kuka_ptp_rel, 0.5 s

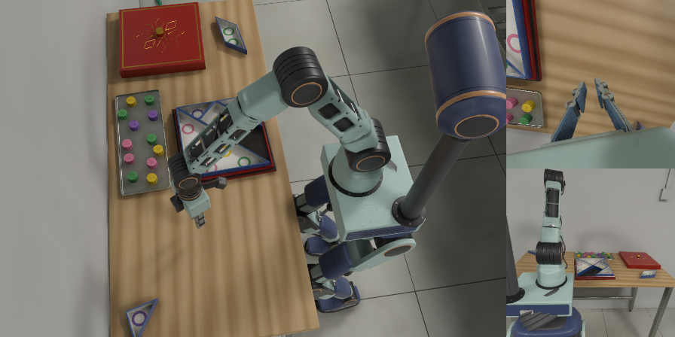R joints 0 26 7 111 -6 43 -15, 480 42 79, 0 -1 -100, -43 90 -1, 22. Torso joints 311. Base. Camera 398 621 1378, -6 -48 -88, -99 15 -1

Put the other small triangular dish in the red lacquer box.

PTP_REL {A1 -7.69, A2 10.77, A3 3.73, A4 -18.69, A5 -3.12, A6 8.54, A7 -1.98}
